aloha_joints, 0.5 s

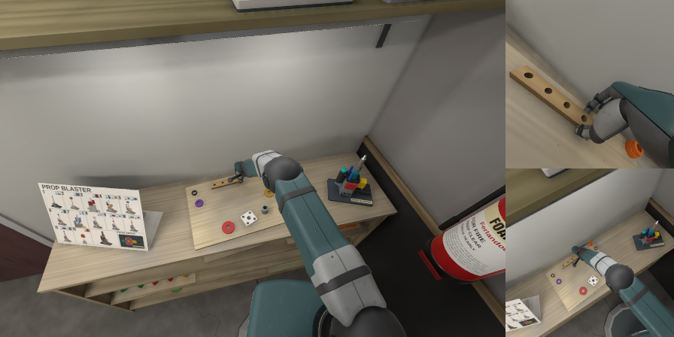R joints -31 79 63 0 5, 652 377 24, -2 4 -100, 89 46 0, 14, tips 18 25 124, 21 63 126, 7 45 63. Torso joints 781. Base. Head 11 51. Camera 15 188 927, 61 12 -78, 19 -98 0
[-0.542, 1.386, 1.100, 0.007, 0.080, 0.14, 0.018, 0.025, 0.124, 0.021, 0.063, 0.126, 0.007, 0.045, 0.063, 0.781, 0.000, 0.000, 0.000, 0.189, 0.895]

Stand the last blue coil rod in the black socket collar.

[-0.546, 1.371, 1.136, -0.013, 0.080, 0.00, 0.020, 0.051, 0.116, 0.020, 0.037, 0.114, 0.007, 0.045, 0.063, 0.781, 0.000, 0.000, 0.000, 0.189, 0.895]
